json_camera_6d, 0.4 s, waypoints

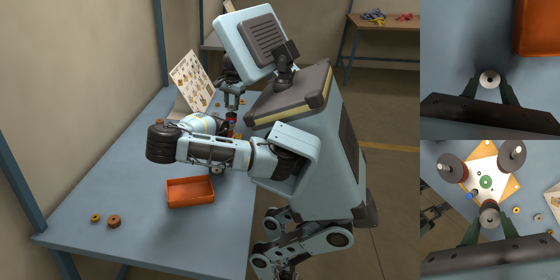R 98 -153 1303, 2 83 56, -78 -34 53, 43. L 28 122 1181, 1 83 56, -100 -4 8, 42. Base. Camera 774, -1 -83 -56
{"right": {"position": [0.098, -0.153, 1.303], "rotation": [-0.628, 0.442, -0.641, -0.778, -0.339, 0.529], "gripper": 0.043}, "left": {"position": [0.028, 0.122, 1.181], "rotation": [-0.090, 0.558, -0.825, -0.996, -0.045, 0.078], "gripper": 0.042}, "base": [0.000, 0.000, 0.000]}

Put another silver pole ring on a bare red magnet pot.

{"right": {"position": [0.099, -0.136, 1.314], "rotation": [-0.628, 0.442, -0.641, -0.778, -0.339, 0.528], "gripper": 0.032}, "left": {"position": [0.028, 0.122, 1.181], "rotation": [-0.090, 0.557, -0.825, -0.996, -0.044, 0.079], "gripper": 0.032}, "base": [0.000, 0.000, 0.000]}
